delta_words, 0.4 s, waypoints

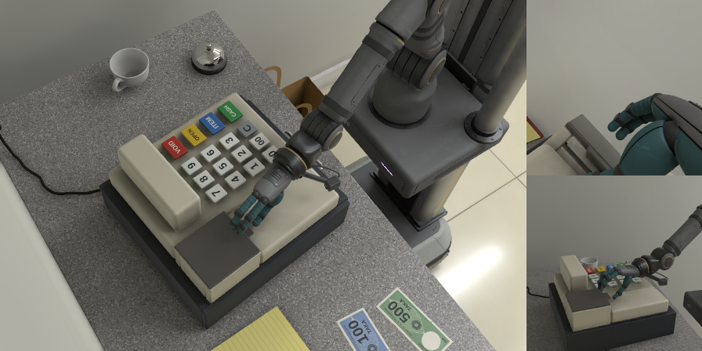R 23 1066 529, -45 74 -50, -49 -67 -55, 50, tips 13 8 104, 18 70 106, 3 70 105. Camera 2140, 4 86 51, 100 -5 0

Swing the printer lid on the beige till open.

R left 18 down 4 near 14 tipnear 3 tipleft 3 open 1t500500500i500500500m500500500
